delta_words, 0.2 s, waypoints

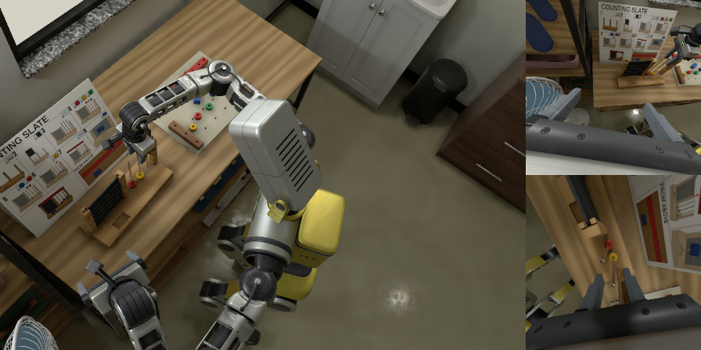R -156 1244 660, -2 100 -2, -77 0 64, 34. L -160 1046 253, -41 77 49, 77 0 64, 110. Base. Camera 2232, 17 88 44, 98 -18 0

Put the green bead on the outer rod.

R right 33 up 39 away 41 tipnear 1 cw 7 tipleft 3 open 6 L away 1 B500500500
